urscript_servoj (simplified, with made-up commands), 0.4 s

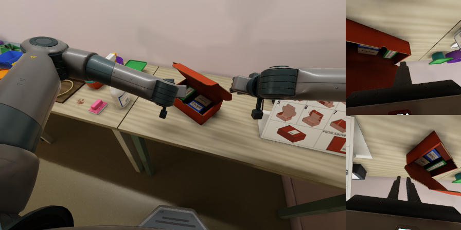R joints 97 49 -100 134 -137 81 -80, 629 -210 959, 73 2 -69, 10 99 13, 21. L joints 92 26 -105 124 -150 89 -74, 665 68 916, 81 0 -59, -1 100 -1, 0. Torso joints 630. Base. Camera 132 6 1351, 64 7 -76, 11 -99 0
right: servoj([1.6930, 0.8592, -1.7408, 2.3390, -2.3888, 1.4068, -1.3891])
right: rq_move(213)
left: servoj([1.6037, 0.4497, -1.8377, 2.1632, -2.6180, 1.5602, -1.2864])
left: rq_move(255)
set_torso([0.630])
set_base([0.000, 0.000, 0.0000])

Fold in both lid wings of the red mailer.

right: servoj([1.7808, 0.8655, -1.6233, 2.1449, -1.9340, 1.3239, -1.3964])
right: rq_move(205)
set_base([0.000, 0.000, -0.0002])
